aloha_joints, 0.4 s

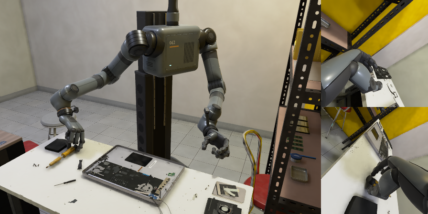R joints -51 10 56 116 85 -64 -88, 119 -604 18, 20 -34 -92, 94 33 9, 17, tips 17 24 123, 26 71 125, 6 44 66, -13 42 59. L joints 23 4 -49 81 132 21 -19, 561 -226 81, 32 -95 -4, -94 -32 9, 40, tips 16 -18 123, 26 -75 124, 6 -75 124, -13 -40 67. Torso joints 607. Camera 1070 -865 582, -73 57 -38, 61 79 1
[0.408, 0.064, -0.847, 1.422, 2.299, 0.366, -0.333, 0.42, 0.016, -0.018, 0.123, 0.026, -0.075, 0.124, 0.006, -0.075, 0.124, -0.013, -0.040, 0.067, -0.882, 0.177, 0.978, 2.030, 1.480, -1.123, -1.529, 0.18, 0.017, 0.024, 0.123, 0.026, 0.071, 0.125, 0.006, 0.044, 0.066, -0.013, 0.042, 0.059, 0.607]

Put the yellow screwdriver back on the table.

[0.409, 0.063, -0.848, 1.421, 2.299, 0.366, -0.333, 0.42, 0.016, -0.018, 0.123, 0.026, -0.075, 0.124, 0.006, -0.074, 0.124, -0.013, -0.041, 0.066, -0.882, 0.177, 0.978, 2.028, 1.480, -1.123, -1.529, 0.27, 0.017, 0.017, 0.124, 0.026, 0.074, 0.125, 0.006, 0.044, 0.074, -0.013, 0.040, 0.066, 0.607]
